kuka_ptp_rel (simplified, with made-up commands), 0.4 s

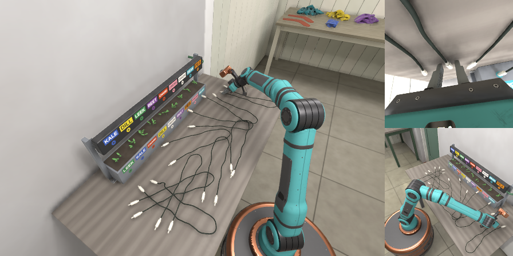R joints 35 20 90 42 50 -74, 838 -412 17, 62 19 -76, -29 96 0, 28. Camera 128 497 833, 53 -45 -72, -66 -75 -2

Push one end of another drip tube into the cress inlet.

GRIP(0.5)
